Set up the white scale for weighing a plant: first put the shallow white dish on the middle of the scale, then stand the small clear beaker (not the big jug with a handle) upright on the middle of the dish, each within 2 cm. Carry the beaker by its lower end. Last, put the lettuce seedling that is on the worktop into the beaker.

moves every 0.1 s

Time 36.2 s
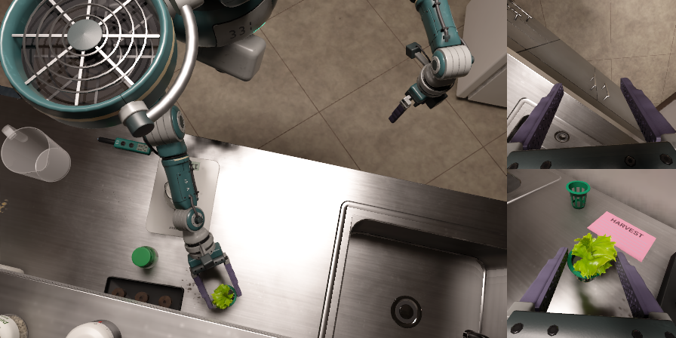C576 R485767231532553421407500462064e455707326 L597737345500600500585500553080e583676398

R500500500500500500497
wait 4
R500500500500500500497
R500500500500500500496
R500500500500500500509
R500500500500500500497
R502494501500500499496
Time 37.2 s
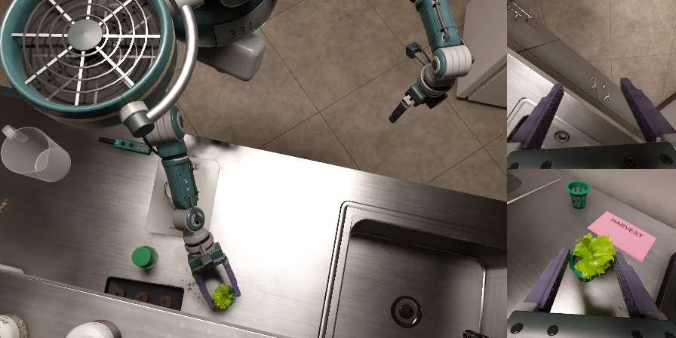C576 R485767231532553421407500462059e455707326 L597737344500600500585500553080e583676398

R501483503500499500509
R497473508500498500509
R491466515500496500500
R489461521500494500497e504513530
R488456526500492500500
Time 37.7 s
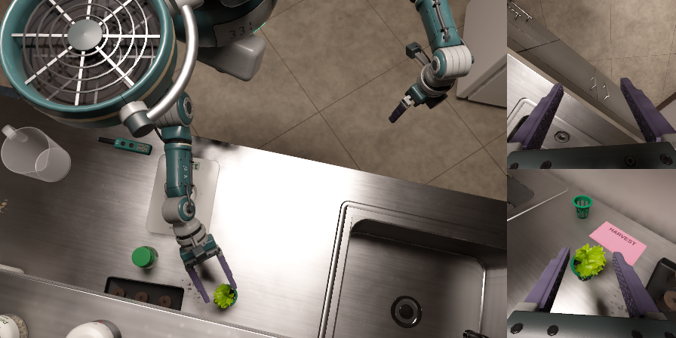C576 R482753237536553423410500457059e459713338 L597737345500600500585500553080e583676398

R487457531500490500500
R484464539500488500500
R482473546499485500500
R481484551499483499500e468509529
R480493553500483499500e467506530
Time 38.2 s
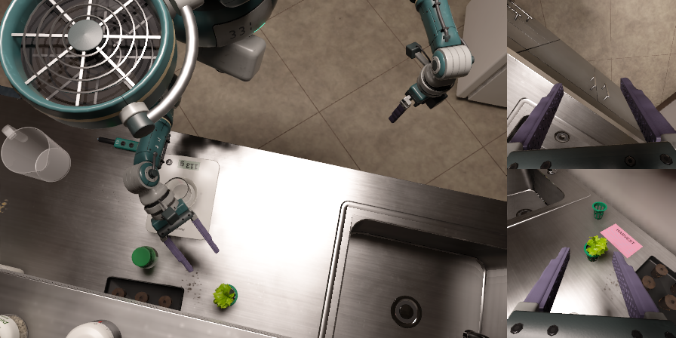C576 R474737258551553433420500439059e449718352 L597737345500600500585500553080e583676398

R479498554500483499500e466503531
R478500555500482500500e465499532
R484500539499487500500
R493500518500493499500
hold
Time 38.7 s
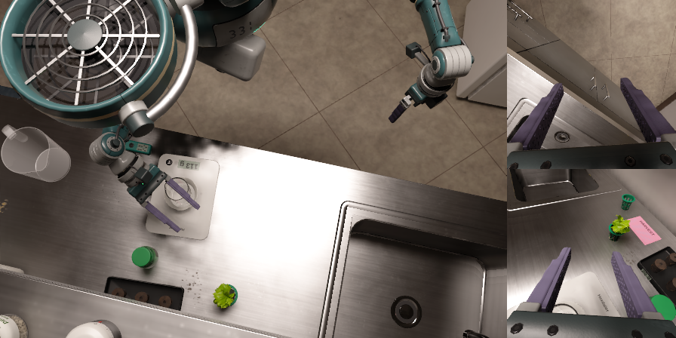C576 R465737279565553446436500423056e436718365 L597737345500600500585500553080e583676398

R501500499
R500500500500500500500
Re485497504
Re469494505
Re461491504
